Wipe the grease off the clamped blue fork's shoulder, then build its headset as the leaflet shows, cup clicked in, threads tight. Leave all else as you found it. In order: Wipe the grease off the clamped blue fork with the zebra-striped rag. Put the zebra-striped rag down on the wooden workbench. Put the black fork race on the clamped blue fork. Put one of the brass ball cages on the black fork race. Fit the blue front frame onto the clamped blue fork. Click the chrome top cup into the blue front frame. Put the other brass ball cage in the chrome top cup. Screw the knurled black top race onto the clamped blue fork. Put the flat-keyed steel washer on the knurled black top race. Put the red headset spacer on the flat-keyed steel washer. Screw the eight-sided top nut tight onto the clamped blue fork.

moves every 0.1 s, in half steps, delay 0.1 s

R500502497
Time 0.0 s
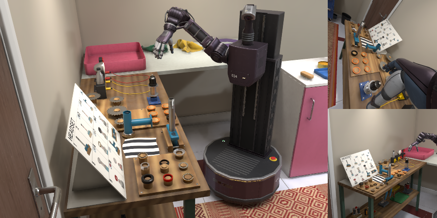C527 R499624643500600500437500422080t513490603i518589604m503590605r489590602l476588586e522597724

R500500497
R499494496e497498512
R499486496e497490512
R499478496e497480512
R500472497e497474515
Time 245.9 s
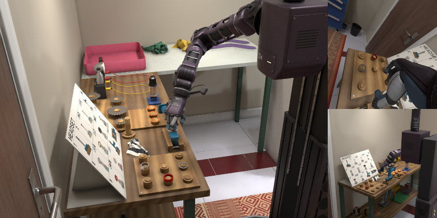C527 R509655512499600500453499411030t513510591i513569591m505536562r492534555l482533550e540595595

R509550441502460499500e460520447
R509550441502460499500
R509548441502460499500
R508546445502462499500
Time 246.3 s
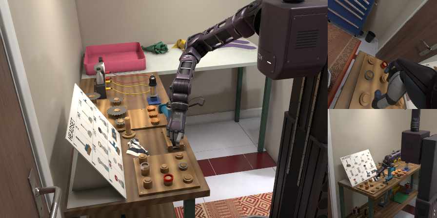C527 R510665501500600501479501402030t513510591i513569591m505536562r492534555l482533550e532599585

R508540453500468500500
R506532462500474500500
R506520475501484502500
R503510488501492502500
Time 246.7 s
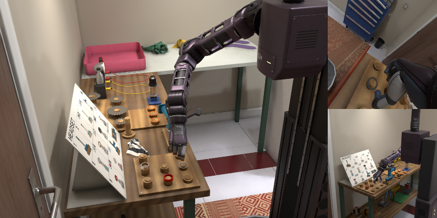C527 R511671492500600501499501400030t513510591i513569591m505536562r492534555l482533550e526601574

hold
hold
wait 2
R503522500
R503542500
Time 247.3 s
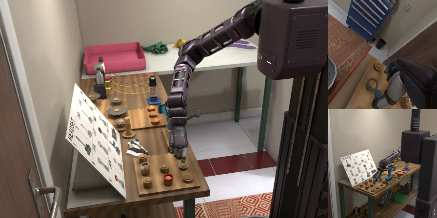C527 R512672492500600502501502400030t513510591i513569591m505536562r492534555l482533550e526602572

R504554499
R504550499
R504532499
R502514499500500500500
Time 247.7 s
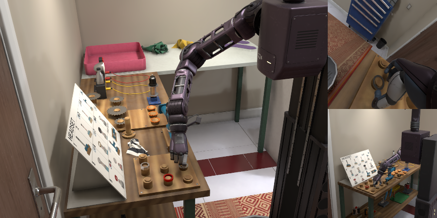C527 R512679492500600502501502400030t513510591i513569591m505536562r492534555l482533550e527605570

hold
hold
hold
Rt500505500i500495501
hold
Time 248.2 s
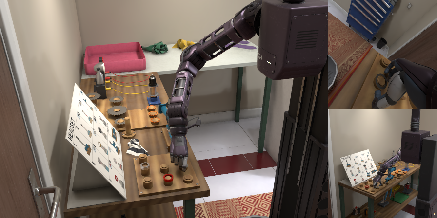C527 R512682492500600502501502400030t513510591i513569591m505536562r492534555l482533550e527606569

Rt500505500i500495500
Rt501504500i501495500
Ri501495500
Ri501495500
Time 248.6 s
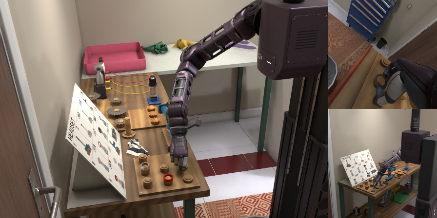C527 R512682492500600502501502400021t514516591i514562592m505536562r492534555l482533550e527606569

Rt500501500i501495500
Ri500499500
Rt499501499i500498499m500500499l501500499
Rt500503499i500496498m501500497r500500498l501500498
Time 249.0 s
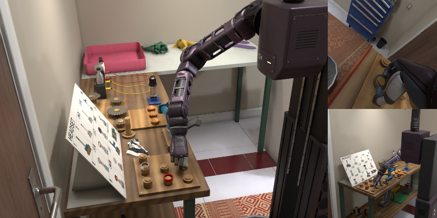C527 R512682492500600502501502400019t514516591i514559592m505536562r492534555l482533550e527606569

hold
Rt500505499i501493498m500500497r500500497l500500498
Rt500505498m500500497l500500498
Rr500500498
Rm500500497r500500498l501501498
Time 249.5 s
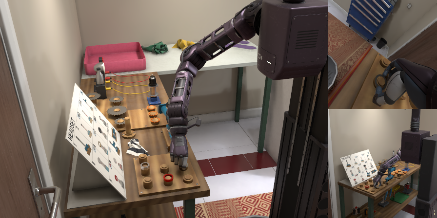C527 R512682492500600502501502400018t514517591i514559592m505537559r492534553l482533548e527606569

R502500499
R502482499m500500497r500500498l500500498
R501460502500502500500
R498444514500510500500m500501498r500500498l500500498
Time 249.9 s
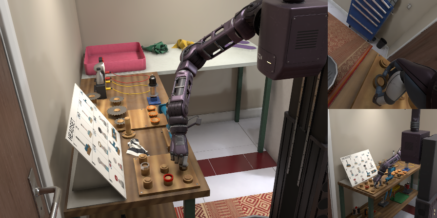C527 R512679492500600502501502400018t514517591i514559592m505537555r492534550l482533545e527605570

R497440531500522500500
R492440545500532500500
R491442553500538500500m500501499r500501499l500501499
R492444555500540500500
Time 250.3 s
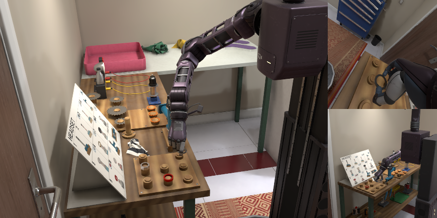C527 R511668498500600502486501401019t514517591i514559592m505538553r492534548l482534544e529601578

R491444556500542500500
R491444556500542500500
R491444556500542500500r499501499l500501500
R492446555500542500500
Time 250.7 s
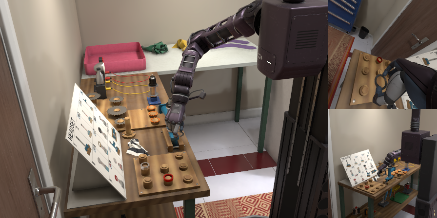C527 R509658508500600501462501407019t514517591i514559592m505538553r492535548l482534543e536597590

R491444556500540500500
R491444556500540500500
R491444556500542500500
R492444555500542500500
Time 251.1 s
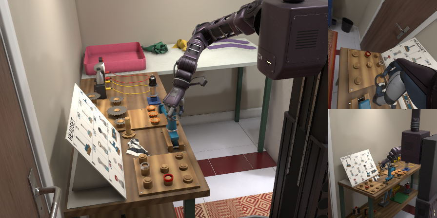C527 R507647519500600501439501421019t514517591i514559592m505538553r491535547l482535543e542590599

R491446556500542500500
R492450557500540500500
R491458556500540500500
R491474553500540500500
